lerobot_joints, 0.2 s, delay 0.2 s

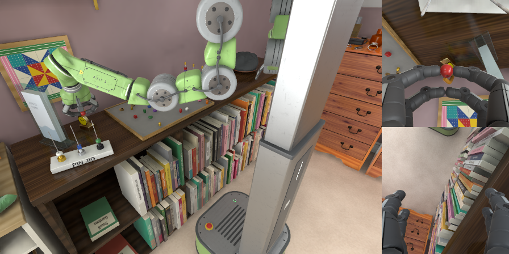R joints 62 -29 79 61 124 143 37, 252 -525 86, 0 0 -100, 91 41 0, 126, tips 18 -74 147, 18 74 147, -18 74 147, -18 -74 147. L joints 44 -3 67 50 67 -120 -101, 527 478 159, 49 -14 -86, 27 96 -1, 15, tips 18 16 131, 18 -14 131, -18 -8 129, -18 8 129. Torso joints 777. Base. Camera -304 665 549, 61 -57 -55, -69 -72 -3
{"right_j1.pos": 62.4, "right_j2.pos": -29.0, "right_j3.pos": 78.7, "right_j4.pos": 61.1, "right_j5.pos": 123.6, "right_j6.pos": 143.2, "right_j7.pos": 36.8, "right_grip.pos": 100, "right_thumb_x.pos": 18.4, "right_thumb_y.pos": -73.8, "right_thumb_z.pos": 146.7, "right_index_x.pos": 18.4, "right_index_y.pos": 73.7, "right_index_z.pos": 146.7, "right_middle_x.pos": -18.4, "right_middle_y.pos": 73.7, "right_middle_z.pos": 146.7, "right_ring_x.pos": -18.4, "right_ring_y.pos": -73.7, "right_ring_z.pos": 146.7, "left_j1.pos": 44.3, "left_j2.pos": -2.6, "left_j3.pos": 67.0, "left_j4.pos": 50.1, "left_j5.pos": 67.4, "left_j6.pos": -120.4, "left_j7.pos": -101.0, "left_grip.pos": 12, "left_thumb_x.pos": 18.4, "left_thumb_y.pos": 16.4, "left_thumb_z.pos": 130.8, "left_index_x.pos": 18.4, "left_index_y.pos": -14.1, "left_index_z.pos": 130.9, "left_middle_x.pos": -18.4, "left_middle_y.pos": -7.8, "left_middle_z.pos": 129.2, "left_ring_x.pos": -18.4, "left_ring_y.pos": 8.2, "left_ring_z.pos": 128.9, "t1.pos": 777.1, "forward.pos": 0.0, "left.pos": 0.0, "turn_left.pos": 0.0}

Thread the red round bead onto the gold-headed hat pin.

{"right_j1.pos": 62.3, "right_j2.pos": -29.1, "right_j3.pos": 78.7, "right_j4.pos": 61.1, "right_j5.pos": 123.6, "right_j6.pos": 143.1, "right_j7.pos": 36.9, "right_grip.pos": 100, "right_thumb_x.pos": 18.4, "right_thumb_y.pos": -73.8, "right_thumb_z.pos": 146.7, "right_index_x.pos": 18.4, "right_index_y.pos": 73.6, "right_index_z.pos": 146.7, "right_middle_x.pos": -18.4, "right_middle_y.pos": 73.6, "right_middle_z.pos": 146.7, "right_ring_x.pos": -18.4, "right_ring_y.pos": -73.6, "right_ring_z.pos": 146.7, "left_j1.pos": 54.4, "left_j2.pos": 14.2, "left_j3.pos": 59.6, "left_j4.pos": 38.4, "left_j5.pos": 71.7, "left_j6.pos": -123.7, "left_j7.pos": -108.4, "left_grip.pos": 0, "left_thumb_x.pos": 18.4, "left_thumb_y.pos": 12.6, "left_thumb_z.pos": 128.7, "left_index_x.pos": 18.4, "left_index_y.pos": -8.5, "left_index_z.pos": 128.5, "left_middle_x.pos": -18.4, "left_middle_y.pos": -8.0, "left_middle_z.pos": 129.3, "left_ring_x.pos": -18.4, "left_ring_y.pos": 8.4, "left_ring_z.pos": 128.8, "t1.pos": 777.1, "forward.pos": 0.0, "left.pos": 0.0, "turn_left.pos": 0.0}
